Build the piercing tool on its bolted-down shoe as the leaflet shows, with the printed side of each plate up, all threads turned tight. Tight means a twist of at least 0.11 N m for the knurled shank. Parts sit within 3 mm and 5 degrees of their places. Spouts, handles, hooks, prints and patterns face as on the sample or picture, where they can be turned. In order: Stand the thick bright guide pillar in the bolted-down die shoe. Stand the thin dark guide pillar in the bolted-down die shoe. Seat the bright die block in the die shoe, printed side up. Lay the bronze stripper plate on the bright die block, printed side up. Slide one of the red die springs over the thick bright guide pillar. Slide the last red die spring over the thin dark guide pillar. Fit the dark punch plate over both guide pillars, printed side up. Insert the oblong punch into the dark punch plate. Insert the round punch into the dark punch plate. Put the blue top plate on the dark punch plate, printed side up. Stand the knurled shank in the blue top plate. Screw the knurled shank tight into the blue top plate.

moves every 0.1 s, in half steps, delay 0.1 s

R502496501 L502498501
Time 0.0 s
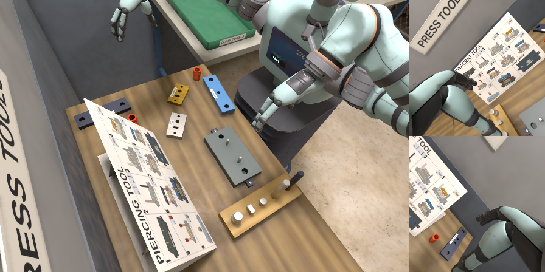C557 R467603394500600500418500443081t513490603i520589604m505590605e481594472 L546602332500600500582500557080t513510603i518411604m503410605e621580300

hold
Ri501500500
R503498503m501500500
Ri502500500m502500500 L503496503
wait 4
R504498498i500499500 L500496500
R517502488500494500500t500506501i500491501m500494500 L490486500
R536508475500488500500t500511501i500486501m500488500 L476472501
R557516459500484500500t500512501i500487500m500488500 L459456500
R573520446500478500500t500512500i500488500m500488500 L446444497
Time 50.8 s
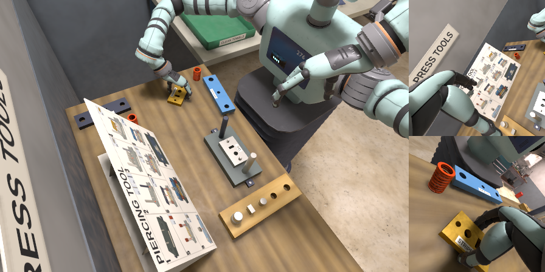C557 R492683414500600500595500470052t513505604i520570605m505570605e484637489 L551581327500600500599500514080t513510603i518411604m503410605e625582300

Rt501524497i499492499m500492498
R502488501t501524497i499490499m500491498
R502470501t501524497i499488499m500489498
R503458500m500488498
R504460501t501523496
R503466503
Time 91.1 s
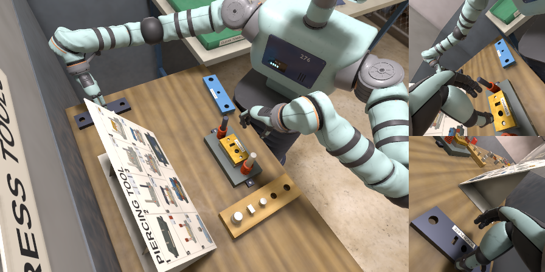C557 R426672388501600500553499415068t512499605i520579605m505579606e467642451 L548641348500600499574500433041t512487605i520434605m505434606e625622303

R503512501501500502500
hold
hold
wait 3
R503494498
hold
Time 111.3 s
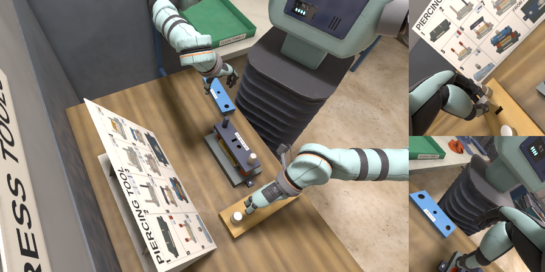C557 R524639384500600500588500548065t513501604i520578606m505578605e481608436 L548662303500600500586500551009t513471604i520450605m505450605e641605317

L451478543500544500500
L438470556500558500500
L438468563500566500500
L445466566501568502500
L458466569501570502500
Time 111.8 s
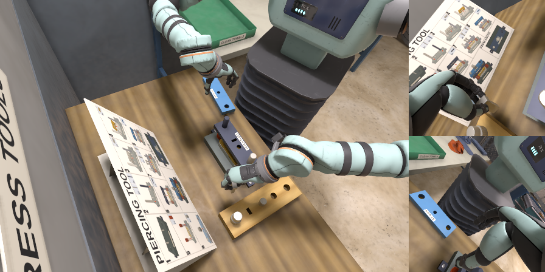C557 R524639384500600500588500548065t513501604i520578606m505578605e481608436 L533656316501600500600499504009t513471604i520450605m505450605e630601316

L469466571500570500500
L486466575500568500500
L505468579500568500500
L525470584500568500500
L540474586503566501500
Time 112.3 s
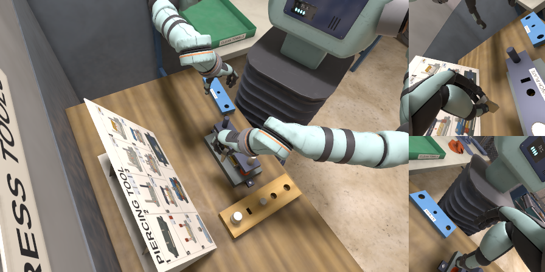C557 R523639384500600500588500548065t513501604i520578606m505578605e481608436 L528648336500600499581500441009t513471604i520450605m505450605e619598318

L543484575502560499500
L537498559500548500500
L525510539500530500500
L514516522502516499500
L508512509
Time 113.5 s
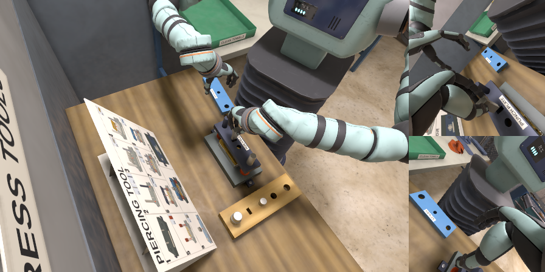C557 R524639384500600500588500548065t513501604i520578606m505578605e481608436 L537648353500600501547501412009t513471604i519450605m505450605e617601319

L504498500
L506502498498500501500
L507506500499500503500
L507508500
L506508501
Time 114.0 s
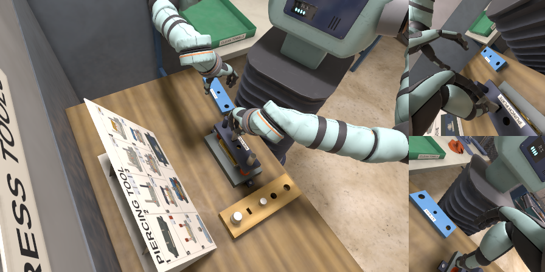C557 R524639384500600500588500548065t513501604i520578606m505578605e481608436 L538649353499600500547501412009t513471604i519450605m505450605e618602319

L503508501
L501508502
L501510502
L503496501
hold
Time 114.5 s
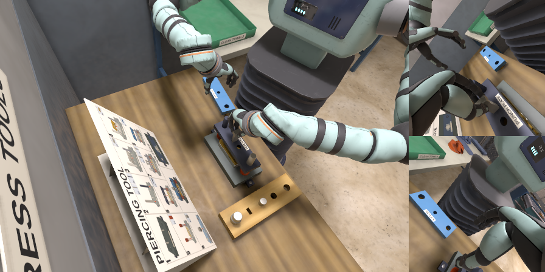C557 R524639384500600500588500548065t513501604i520578606m505578605e481608436 L538651353498600501547501412008t513471604i519450605m505450605e619603320

L502498499
hold
hold
hold
L503486501
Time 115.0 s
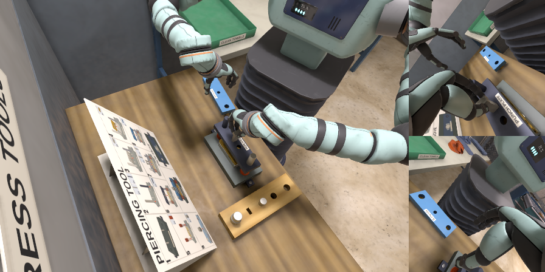C557 R523639384500600500588500548065t513501604i520578606m505578605e481608436 L538651353499600501547501412009t513472604i519450605m505450605e619603319

L503478501
L503478501
L503482501
L501494502
L501502502
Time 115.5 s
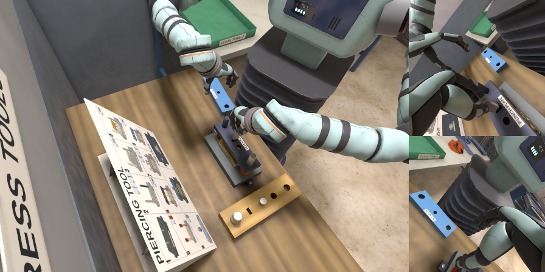C557 R524639384500600500588500548065t513501604i520578606m505578605e481608436 L538647352499600500547501412009t513472604i519450605m505450605e619601318

L502502503
Lt500487495i499507498
hold
L503498501
hold
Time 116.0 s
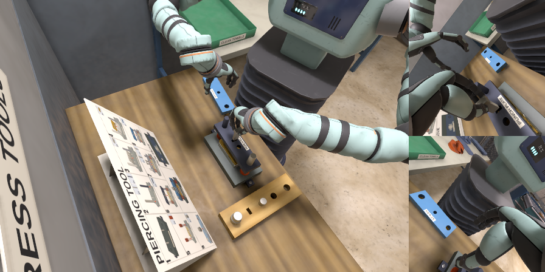C557 R524639384500600500588500548065t513501604i520578606m505578605e481608436 L538648353499600500547501412009t512472604i519450605m505450605e619601319

L501502502
L499506503
L499508503499498498500
L501508502
L501508502
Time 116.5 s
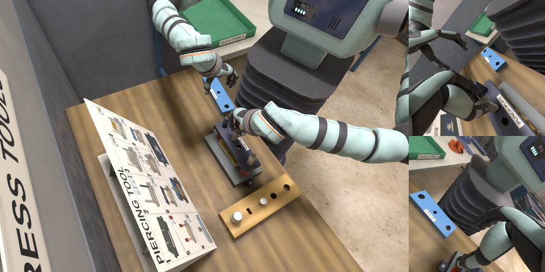C557 R524639384500600500588500548065t513501604i520578606m505578605e481608436 L538650353499600500548501412009t512472604i519450605m505450605e618602319

L501506502
L503508501
L503512501
L503496501
hold
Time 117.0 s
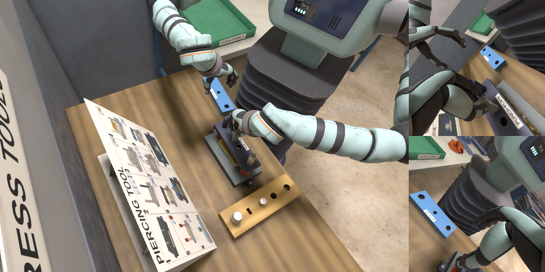C557 R524639384500600500588500548065t513501604i520578606m505578605e481608436 L538651353499600500548500412008t512471604i519450605m505450605e618603320

hold
hold
L503498501
hold
L503498501
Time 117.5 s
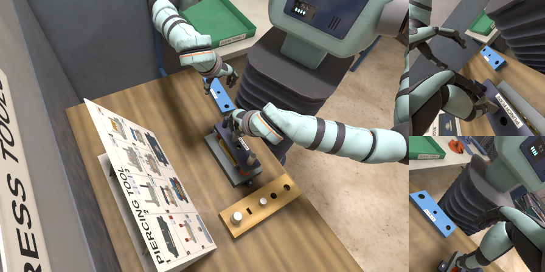C557 R524639384500600500588500548065t513501604i520578606m505578605e481608436 L538651353500600500548500412009t512471604i519450605m505450605e618603319

L503494501501500502500
L503490501504502502500t502488497
L504490502504502502500
L504494502504502502500
L504500502
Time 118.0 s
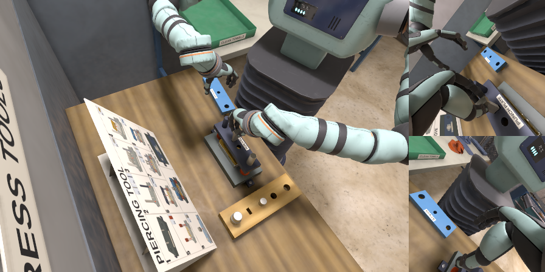C557 R523639384500600500588500548065t513501604i520578606m505578605e481608436 L538650353498600502547503412009t512472604i519450605m505450605e619603319

L503504501
hold
hold
hold
L501500502
L501504502
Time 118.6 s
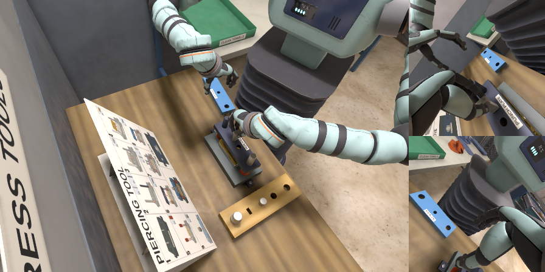C557 R524639384500600500588500548065t513501604i520578606m505578605e481608436 L538651353498600503547504412009t512472605i519450605m505450605e619604320

L502506503
L500506504496500498500
L500506504493500497500
L500508504
L500508504
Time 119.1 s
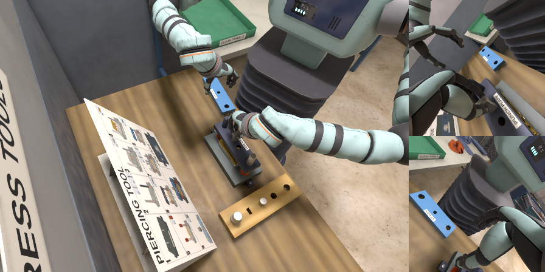C557 R524639384500600500588500548065t513501604i520578606m505578605e481608436 L538653353499600501547501412009t512472605i519450605m505450605e618604320

L501508502500498500500
L501508502
L499508503
L499508503t502486495
L502508503
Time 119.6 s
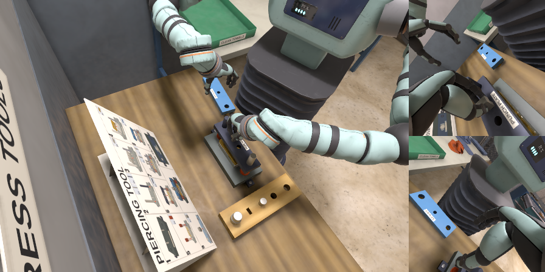C557 R524639384500600500588500548065t513501604i520578606m505578605e481608436 L538656353500600500548501412009t512472605i519451605m505451605e618606321

L502508503
L502508503
L502508503
L499508503
L499508503
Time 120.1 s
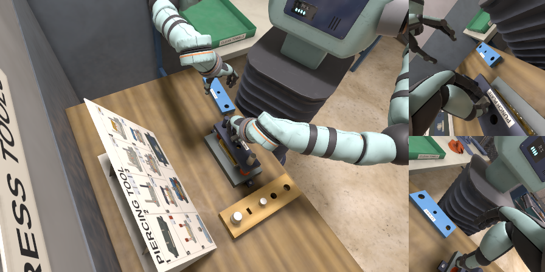C557 R524639384500600500588500548065t513501604i520578606m505578605e481608436 L538660353499600501548501412009t512472604i519451605m505451605e618608322

L502506503
L501496502
L501496502
hold
hold
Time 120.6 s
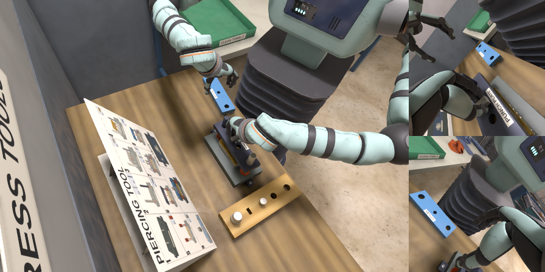C557 R524639384500600500588500548065t513501604i520578606m505578605e481608436 L538660353500600500548501412009t513472604i519451605m505451605e618608322

hold
hold
Lt501489497i500505498m500504498
Lt500496499i500502499m500502499
Lt500501500i500499500m500499500
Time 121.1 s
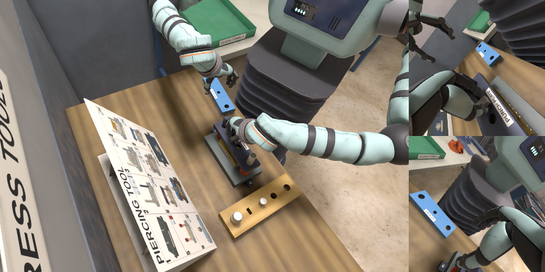C557 R524639384500600500588500548065t513501604i520578606m505578605e481608436 L538660353499600500548501412009t513472604i519451605m505451605e618608322

Lt500501500m500499500
Lt500501500i499498500m500498500
Lt500502500i500497500m500498500
Lt500504500i500496500m500496500
hold
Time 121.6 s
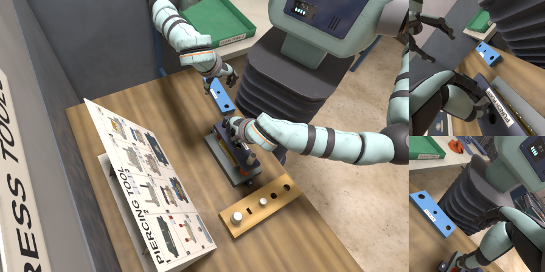C557 R524639384500600500588500548065t513501604i520578606m505578605e481608436 L538660353499600500548501412014t512475605i519448605m505448605e618608322

Lt500502500i500497500m500497500
hold
L501496502
L501484502i501500500
L500472500499500498500m501500500
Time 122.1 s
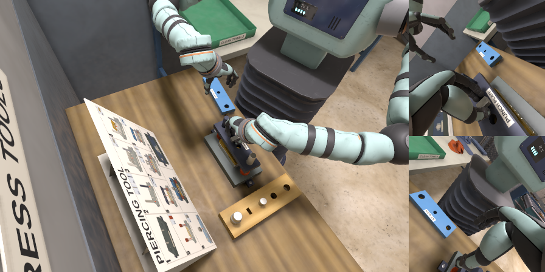C557 R524639384500600500588500548065t513501604i520578606m505578605e481608436 L537660354499600501548501412021t512478605i519444605m505444605e618608322

L500470500
L500476500
L500484500
hold
hold
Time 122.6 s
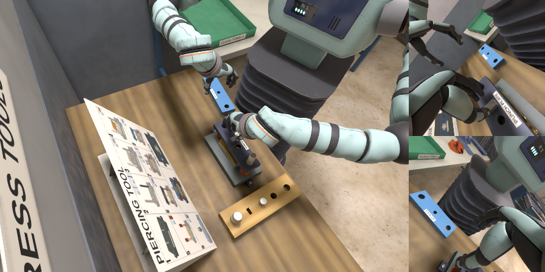C557 R524639384500600500588500548065t513501604i520578606m505578605e481608436 L537654353500600500548500412021t512478605i520444605m506444605e617605321

hold
Lt503498500i500497500m500499500
Lt521490498i501485501m500490503
Lt538474489i502462495m500467503
Lt540459475i502445481m499442491
Lt521451465i501456479m498445482
Lt498457466i501471482
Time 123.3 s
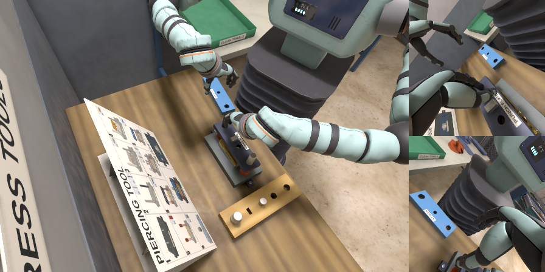C557 R524639384500600500588500548065t513501604i520578606m505578605e481608436 L537654353500600500548500412030t542463600i522418605m506422610e617605321

Lt489474479i500478484m502478485
Lt494491493i497493494m502491492
Lt499504504i493513511m500511507
Lt496517511i491542522m499554514
Lt486528511i492565519m501582490
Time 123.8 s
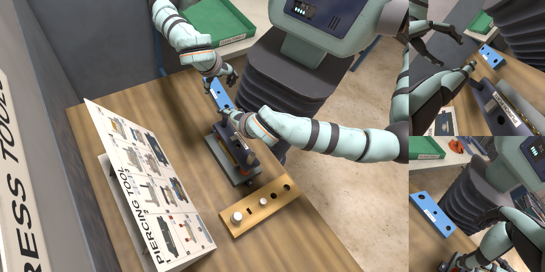C557 R524639384500600500588500548065t513501604i520578606m505578605e480608437 L537654353500600500548500412023t551415564i524384586m504375590e617605321

Lt475535502i496563508m502569466
Lt475531494m507544463
Lm502510479
Lt491511497i500508498
Lt497504499i500503499m500501495
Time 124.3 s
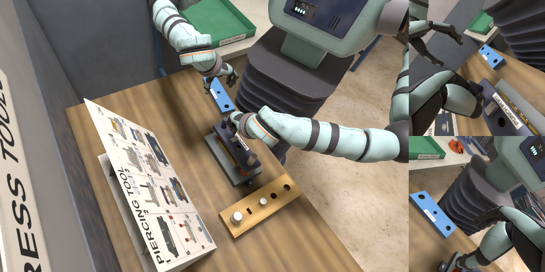C557 R524639384500600500588500548065t513501604i520578606m505578605e481608436 L537655353500600500547500412000t523457570i515456605m505463568e617605321

L503498505t497503499i500503499m500500496
L502502503i500503499
L503506501
L503508498m500500499
L502510496498500501500i500501500
